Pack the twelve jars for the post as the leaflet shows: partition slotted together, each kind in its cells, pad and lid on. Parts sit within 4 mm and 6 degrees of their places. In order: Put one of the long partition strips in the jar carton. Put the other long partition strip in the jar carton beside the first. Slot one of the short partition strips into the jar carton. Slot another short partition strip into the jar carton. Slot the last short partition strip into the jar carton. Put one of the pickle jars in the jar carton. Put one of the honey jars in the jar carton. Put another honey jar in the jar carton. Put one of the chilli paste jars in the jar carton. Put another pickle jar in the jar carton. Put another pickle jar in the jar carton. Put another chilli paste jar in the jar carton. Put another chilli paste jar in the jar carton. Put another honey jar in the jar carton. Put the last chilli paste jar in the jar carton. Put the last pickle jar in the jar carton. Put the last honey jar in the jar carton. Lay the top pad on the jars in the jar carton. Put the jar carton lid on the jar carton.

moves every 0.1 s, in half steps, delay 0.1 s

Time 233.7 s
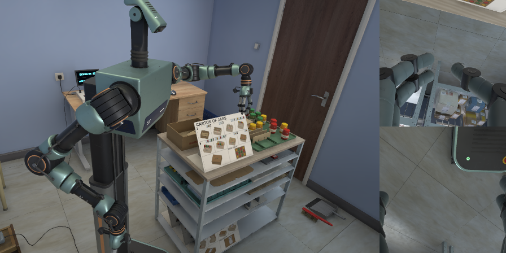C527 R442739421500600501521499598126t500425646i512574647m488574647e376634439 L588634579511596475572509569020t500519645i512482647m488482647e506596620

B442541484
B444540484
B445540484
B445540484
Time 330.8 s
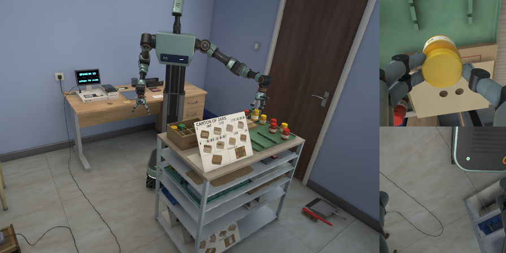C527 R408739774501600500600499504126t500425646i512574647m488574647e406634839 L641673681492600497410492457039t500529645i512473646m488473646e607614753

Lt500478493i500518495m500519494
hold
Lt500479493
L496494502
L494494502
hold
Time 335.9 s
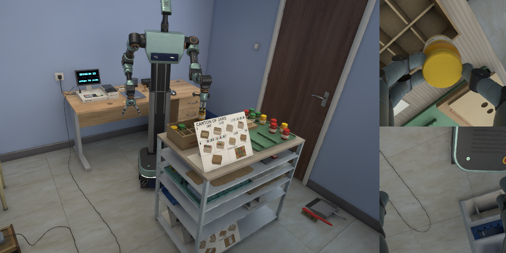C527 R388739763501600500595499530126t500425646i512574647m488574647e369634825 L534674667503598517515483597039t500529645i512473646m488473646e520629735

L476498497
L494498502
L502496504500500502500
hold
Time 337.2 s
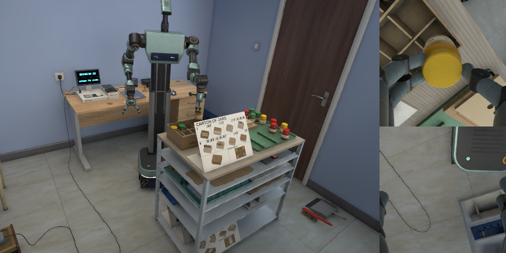C527 R388739763501600500595499530126t500425646i512574647m488574647e369634825 L532675667503598517518483597039t500529645i512473646m488473646e518629735

L494520500496500500500
L496538502
L498550502
L500558502
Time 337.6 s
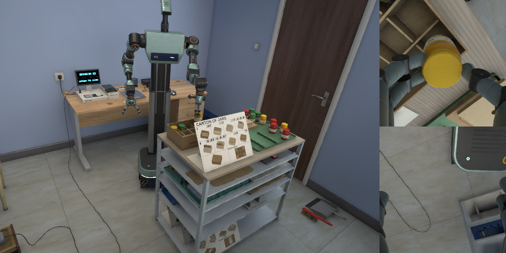C527 R388739763501600500595499530126t500425646i512574647m488574647e369634825 L531683666503599516518484597039t500529645i512473646m488473646e518631736

L500562502
L502562504
L500554504
L500542502
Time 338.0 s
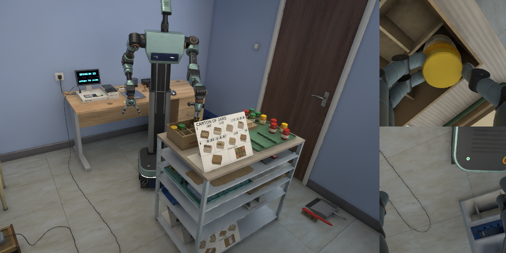C527 R388739763501600500595499530126t500425646i512574647m488574647e369634825 L531697667503599516518484597039t500529645i512473646m488473646e519631736

L500528502t500484496i500514496m500515496
L500512502t500495499i500505499m500505499
Lt500501500i500499500m500499500
Lt500501500i500497500m500497500
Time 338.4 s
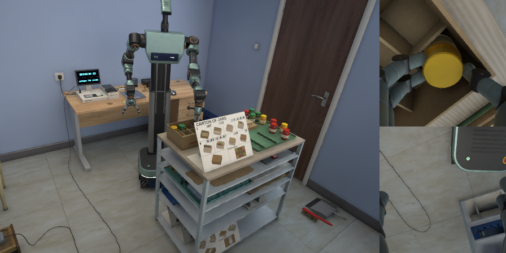C527 R388739763501600500595499530126t500425646i512574647m488574647e369634825 L531701667503599516518484597041t500531645i512473646m488473647e519630735

Lt500502500i500496500m500496500
hold
hold
hold
Lt500499499
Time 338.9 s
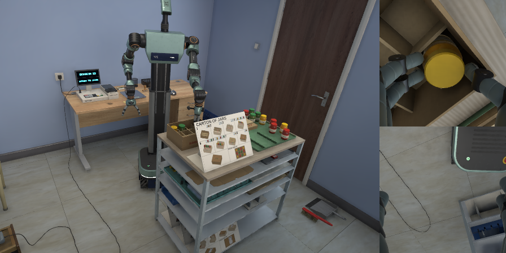C527 R388739763501600500595499530126t500425646i512574647m488574647e369634825 L531701667503599516518484597048t500534645i512469646m488469647e519630735

hold
hold
L500482502
L500464502t500504500i500494500m500494500
L502446502t500505500
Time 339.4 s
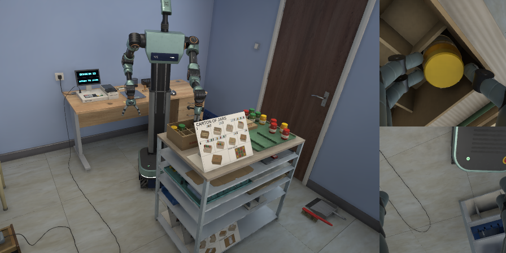C527 R388739763501600500595499530126t500425646i512574647m488574647e369634825 L531699666503599515518484597047t500533644i512469646m488469647e519631736

L508438508t500504501
L529446525500498500500
L552466542498494500500
L578482561498490500500
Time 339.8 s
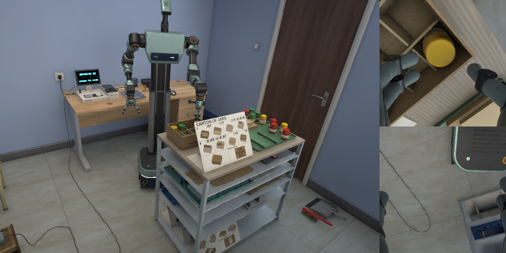C527 R388739763501600500595499530126t500425646i512574647m488574647e369634825 L535688670503599515517485597057t500538645i512464646m488464647e521636741

L593494572498488500500
L599498576498486502500
L599498576498486502500
L599498578496484500500
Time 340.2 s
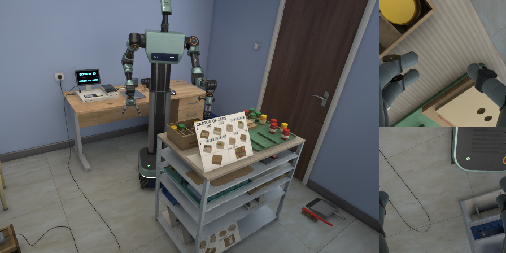C527 R388739763501600500595499530126t500425646i512574647m488574647e369634825 L555686685501599513508487599057t500538645i512464646m488464647e536644755

L595498576496482500500
L595498576496482500500
L595498574496482500500
L595498576496480500500
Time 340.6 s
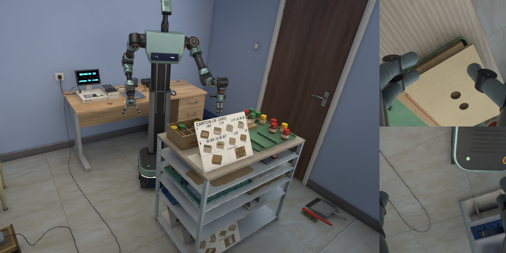C527 R388739763501600500595499530126t500425646i512574647m488574647e369634825 L576686701500600509495491599057t500538645i512464646m488464647e555643772

L597498576496480500500
L597498576496480500500
L595498574494480500500
L593498574494482498500
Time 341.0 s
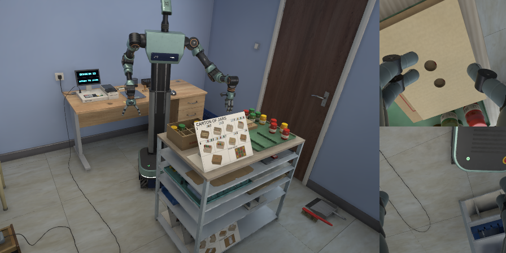C527 R388739763501600500595499530126t500425646i512574647m488574647e369634825 L598686717499600506480494598057t500538645i512464646m488464647e572634790

L593496574496482498500
L593496574496482498500
L595498576496484498500
L597498576496486498500
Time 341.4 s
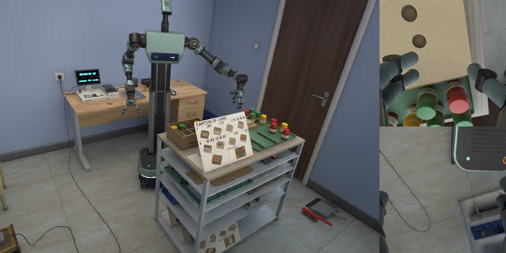C527 R388739763501600500595499530126t500425646i512574647m488574647e369634825 L619686734499600503466497594057t500538645i512464646m488464647e583620803

L593500572496488500500
L583512565498490498500
L566526553500492498500
L537536530
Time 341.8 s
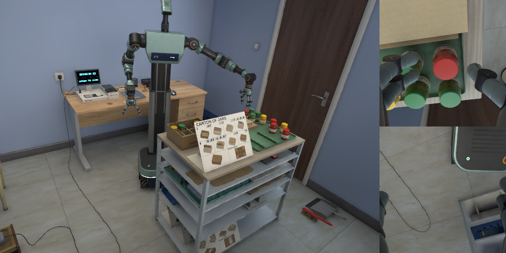C527 R389739763501600500595499530126t500425646i512574647m488574647e369634825 L639688749500600500458500591057t500538645i512464646m488464647e585615804

L512536510
L500524502500500498500
hold
hold
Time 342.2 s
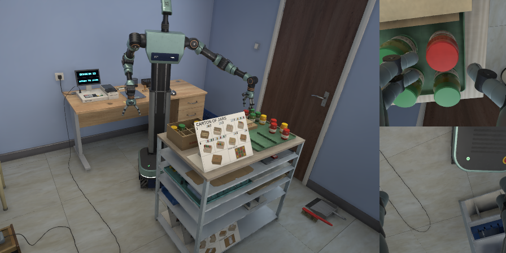C527 R388739763501600500595499530126t500425646i512574647m488574647e369634825 L643695751500600500457500590057t500538645i512464646m488464647e584618801

hold
hold
hold
L496496498
